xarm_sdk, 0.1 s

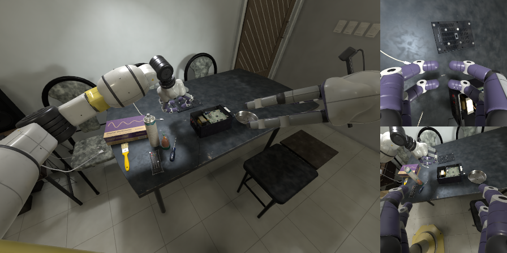R 578 -245 370, 58 49 -65, 50 -85 -19, 202, tips 29 -117 235, 29 116 235, -29 116 235, -29 -116 235. L 954 161 117, 45 -11 -88, 34 -90 29, 25, tips 29 25 210, 29 -25 210, -29 -25 210, -29 25 210. Camera 154 8 659, 74 7 -67, 10 -100 0
right.set_servo_cartesian([578.3, -245.0, 369.6, -163.8, -47.4, 18.3])
right.set_gripper_position(850)
right.move_thumb(29.5, -116.6, 234.7)
right.move_index(29.5, 116.4, 234.7)
right.move_middle(-29.5, 116.4, 234.7)
right.move_ring(-29.5, -116.4, 234.7)
left.set_servo_cartesian([954.3, 161.3, 117.0, 161.9, -21.6, 27.5])
left.set_gripper_position(104)
left.move_thumb(29.5, 25.3, 210.1)
left.move_index(29.5, -24.9, 210.0)
left.move_middle(-29.5, -24.8, 210.0)
left.move_ring(-29.5, 24.8, 210.0)

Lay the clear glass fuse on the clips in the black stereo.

right.set_servo_cartesian([578.4, -244.9, 369.5, -163.8, -47.4, 18.3])
left.set_servo_cartesian([957.8, 160.0, 109.6, 163.9, -19.6, 27.3])
left.set_gripper_position(106)
left.move_thumb(29.5, 25.8, 210.0)
left.move_index(29.5, -25.5, 210.3)
left.move_middle(-29.5, -25.4, 210.2)
left.move_ring(-29.5, 25.4, 210.3)
